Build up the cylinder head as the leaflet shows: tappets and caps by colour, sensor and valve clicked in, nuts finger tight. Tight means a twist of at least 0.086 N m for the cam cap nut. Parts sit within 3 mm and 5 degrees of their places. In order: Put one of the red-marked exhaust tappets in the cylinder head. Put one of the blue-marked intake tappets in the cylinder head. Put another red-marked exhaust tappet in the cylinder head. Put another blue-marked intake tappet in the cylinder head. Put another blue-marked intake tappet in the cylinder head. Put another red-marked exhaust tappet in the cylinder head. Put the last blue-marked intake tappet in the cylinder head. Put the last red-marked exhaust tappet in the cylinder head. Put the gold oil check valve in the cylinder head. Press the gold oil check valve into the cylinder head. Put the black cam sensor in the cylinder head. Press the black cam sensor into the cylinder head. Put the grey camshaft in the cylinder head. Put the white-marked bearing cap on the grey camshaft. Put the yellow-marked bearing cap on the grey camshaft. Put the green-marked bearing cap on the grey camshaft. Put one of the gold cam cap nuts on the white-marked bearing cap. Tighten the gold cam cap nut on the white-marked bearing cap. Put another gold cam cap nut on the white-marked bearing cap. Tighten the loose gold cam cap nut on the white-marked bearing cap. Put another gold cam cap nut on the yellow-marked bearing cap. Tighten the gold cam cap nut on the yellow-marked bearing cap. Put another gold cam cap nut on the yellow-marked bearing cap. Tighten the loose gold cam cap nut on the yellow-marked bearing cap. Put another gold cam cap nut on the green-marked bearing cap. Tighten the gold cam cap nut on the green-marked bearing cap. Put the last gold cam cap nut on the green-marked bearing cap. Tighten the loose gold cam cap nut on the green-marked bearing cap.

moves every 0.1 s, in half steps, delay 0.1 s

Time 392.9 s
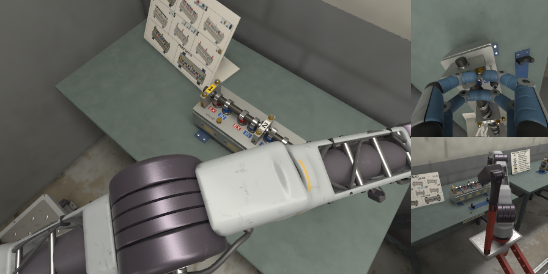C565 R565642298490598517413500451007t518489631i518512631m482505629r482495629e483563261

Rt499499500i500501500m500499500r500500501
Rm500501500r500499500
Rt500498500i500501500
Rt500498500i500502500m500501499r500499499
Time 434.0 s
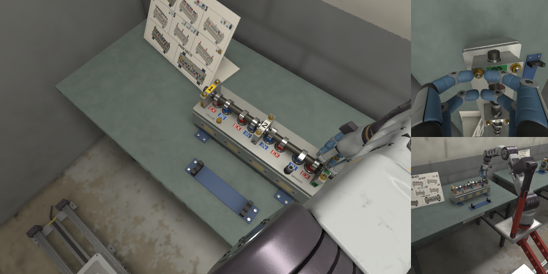C565 R574643308486598514427500432018t519482630i518516631m482510629r482490629e511553245

Rt500501500
hold
hold
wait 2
R497498495500452500500
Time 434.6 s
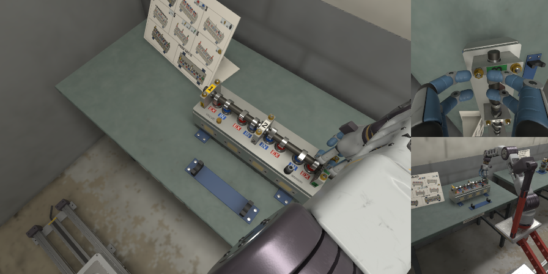C565 R574642309487598514427500431023t519480631i518519631m482519631r482481630e511553245

R493496489500404500500
R493496486500382500500
R496494483500380500500
R500496482500380500500
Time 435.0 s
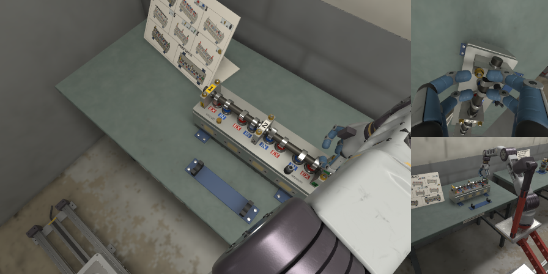C565 R573642306481598506474500403023t519480631i518519631m482519631r482481630e513557247

R503496481500380500500
R506496484500380500500
R510500488498380499500
R515500489498380499500
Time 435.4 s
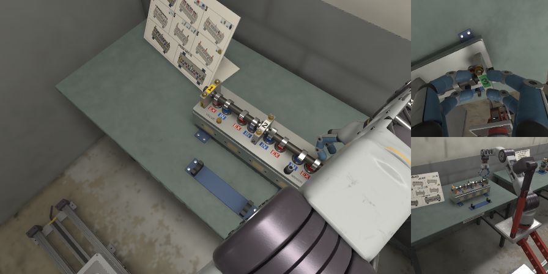C565 R573641302484598489558501418023t519480631i518519631m482519631r482481630e513559251

R515500492500380500500
R517500496500380500500
R517500498500380500500
R519498503500380500500
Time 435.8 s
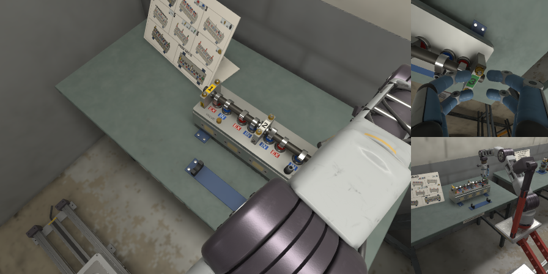C565 R577641300498598481600500492023t519480631i518519631m482519631r482481630e510558252

R518500507500380500500
R514500511500380497500
R510498513501380498500
R507498516500382500500
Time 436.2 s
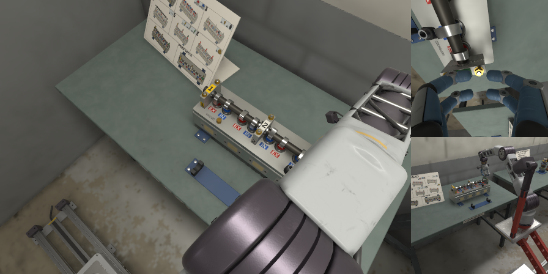C565 R581641301514598486570500571023t519480631i518519631m482519631r482481630e506552250

R506500515500384500500
R502502517500388500500
R500504516500390500500t499501500i500499500m500499500
R496506515500392500500t499505500i500496500m500496500r500504500
